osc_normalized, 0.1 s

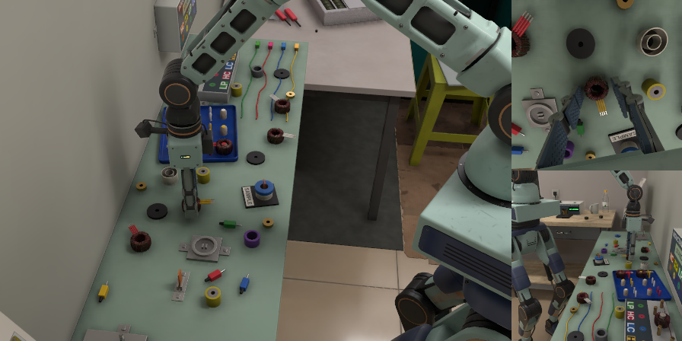R 553 192 32, -1 0 -100, 66 -75 0, 50. Camera -100 834 933, 45 -59 -67, -79 -61 1

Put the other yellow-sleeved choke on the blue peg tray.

[0.000, 0.000, 0.000, 0.000, 0.000, 0.000, 0.85]
